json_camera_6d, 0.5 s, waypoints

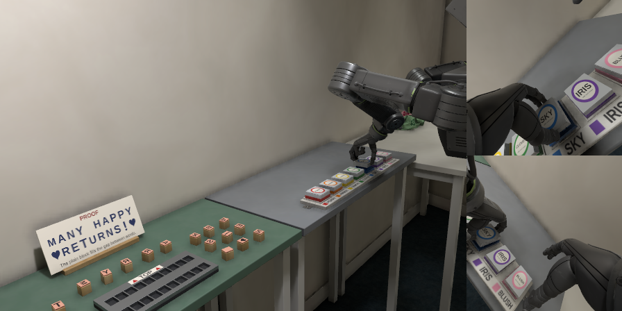R 591 -114 1677, 4 96 29, -87 -11 48, 80, tips 12 -7 104, 20 85 106, 5 85 105, -8 33 56, -18 33 50. L 478 19 1604, 4 96 29, 74 16 -65, 48, tips 13 -9 104, 20 -70 105, 6 -70 105, -9 -35 48, -18 -35 44. Base. Camera 555, -5 -96 -29
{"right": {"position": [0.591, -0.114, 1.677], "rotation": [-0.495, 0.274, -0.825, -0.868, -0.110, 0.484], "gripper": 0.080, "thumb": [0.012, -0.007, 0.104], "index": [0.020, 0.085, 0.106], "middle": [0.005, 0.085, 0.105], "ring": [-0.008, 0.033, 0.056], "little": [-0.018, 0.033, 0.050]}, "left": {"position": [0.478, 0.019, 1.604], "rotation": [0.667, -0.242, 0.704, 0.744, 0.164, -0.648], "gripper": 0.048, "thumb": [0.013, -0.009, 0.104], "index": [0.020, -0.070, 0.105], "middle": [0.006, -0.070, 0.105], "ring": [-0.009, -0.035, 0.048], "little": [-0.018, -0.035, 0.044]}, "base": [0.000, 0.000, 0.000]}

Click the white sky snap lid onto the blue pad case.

{"right": {"position": [0.592, -0.113, 1.677], "rotation": [-0.498, 0.272, -0.823, -0.866, -0.103, 0.490], "gripper": 0.080, "thumb": [0.013, -0.006, 0.104], "index": [0.020, 0.085, 0.106], "middle": [0.006, 0.084, 0.105], "ring": [-0.008, 0.034, 0.056], "little": [-0.018, 0.033, 0.049]}, "left": {"position": [0.478, 0.028, 1.606], "rotation": [0.652, -0.244, 0.718, 0.757, 0.158, -0.634], "gripper": 0.033, "thumb": [0.017, -0.053, 0.088], "index": [0.018, -0.045, 0.100], "middle": [0.004, -0.047, 0.099], "ring": [-0.009, -0.035, 0.047], "little": [-0.018, -0.035, 0.043]}, "base": [0.000, -0.001, 0.001]}
